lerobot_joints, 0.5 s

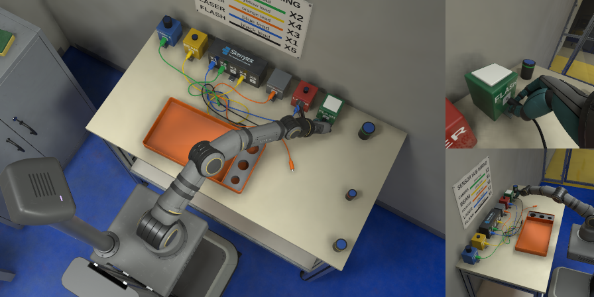R joints 5 62 -32 60 16 17 69, 688 -276 43, 57 12 -81, 19 -98 -1, 3, tips 15 29 104, 14 51 105, 5 38 53. Torso joints 530. Base. Camera -41 -343 1619, 28 20 -94, 50 -87 -3
{"j1.pos": 4.9, "j2.pos": 61.8, "j3.pos": -32.2, "j4.pos": 60.1, "j5.pos": 16.0, "j6.pos": 17.4, "j7.pos": 68.6, "grip.pos": 3, "thumb_x.pos": 14.6, "thumb_y.pos": 29.2, "thumb_z.pos": 104.2, "index_x.pos": 14.4, "index_y.pos": 50.9, "index_z.pos": 104.9, "middle_x.pos": 5.3, "middle_y.pos": 37.7, "middle_z.pos": 52.8, "t1.pos": 530.5, "forward.pos": 0.0, "left.pos": 0.0, "turn_left.pos": 0.0}

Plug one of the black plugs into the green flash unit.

{"j1.pos": 4.9, "j2.pos": 64.1, "j3.pos": -32.9, "j4.pos": 56.1, "j5.pos": 16.2, "j6.pos": 19.1, "j7.pos": 69.9, "grip.pos": 0, "thumb_x.pos": 16.0, "thumb_y.pos": 53.1, "thumb_z.pos": 94.2, "index_x.pos": 18.0, "index_y.pos": 25.0, "index_z.pos": 92.0, "middle_x.pos": 5.3, "middle_y.pos": 37.7, "middle_z.pos": 52.8, "t1.pos": 530.5, "forward.pos": 0.0, "left.pos": -0.2, "turn_left.pos": 0.0}
